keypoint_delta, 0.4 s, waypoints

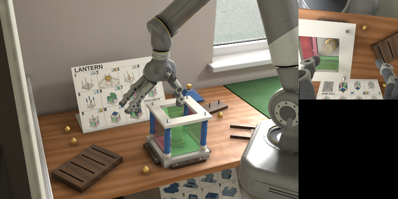R 29 581 1142, -4 100 -1, -92 -4 -38, 140, tips 0 -83 177, 30 124 157, 0 80 179, -30 125 157. Base. Camera 793, 0 44 90, 100 1 0

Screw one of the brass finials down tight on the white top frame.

R493478487471498503535502495t500511499i500500500m500481499r500500500 B500500500
